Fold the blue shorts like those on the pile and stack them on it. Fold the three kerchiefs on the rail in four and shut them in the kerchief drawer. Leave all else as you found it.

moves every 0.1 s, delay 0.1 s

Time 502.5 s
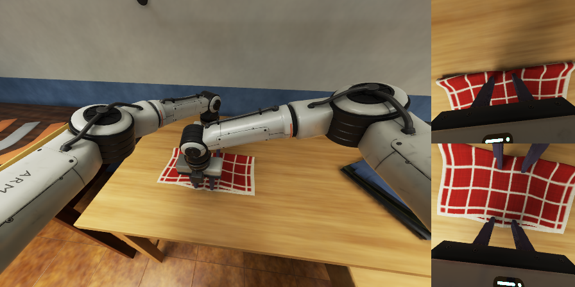C542 R489621325502599516599500489048e558531304 L494621362500600501599500489051e451540302 E500542

hold
hold
R501503500500500500497
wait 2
R501502500499500500496
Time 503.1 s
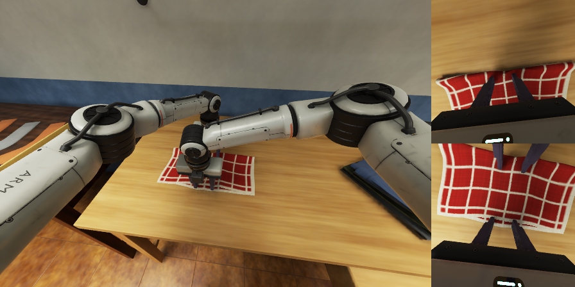C542 R489621325502599516599500489051e558531304 L494621362500600501599500489051e451540302 E500542

R500503500
R500503500500500500503 L500503500
hold
L500502500
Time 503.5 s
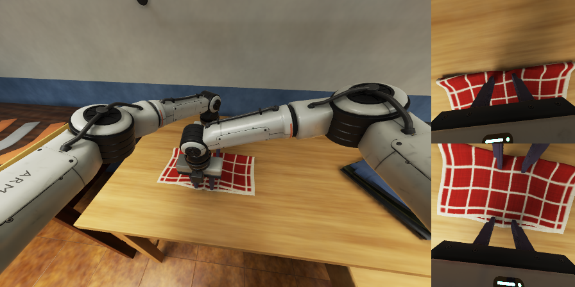C542 R489621325502599516599500489047e558531304 L494621362500600501599500489051e451540302 E500542

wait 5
L500503500
hold
L500502500
hold
hold
hold
hold
L500503500
hold
L500502500
R500504500
hold
R500503500500500500497 L500503501500500500496
hold
L500502500
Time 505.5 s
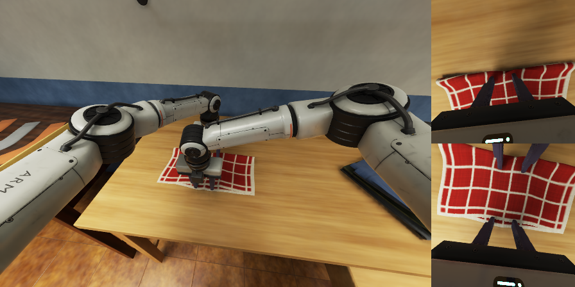C542 R489621325502599516599500489050e558531304 L494621363500600501599500489051e451540302 E500542

hold
R500503500499500500496 L500502500500500500497
hold
L500502500500500500497
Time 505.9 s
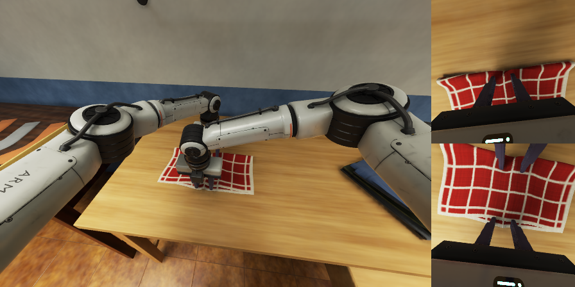C542 R489621325502599516599500489043e558531304 L494621362500600501599500489044e451540302 E500542

hold
R500503500500500500497 L500502500499500500497
R500504500500500500497
R500503500500500500497 L500503500
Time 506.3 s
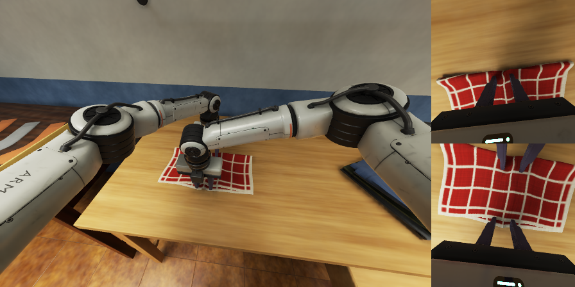C542 R489621325502599516599500489040e558531304 L494621362501600501599500489038e451540302 E500542

hold
R500503500500500500497 L500503500500500501497
L500502500500500501496
R500504500500500500497 L499503500500500500497
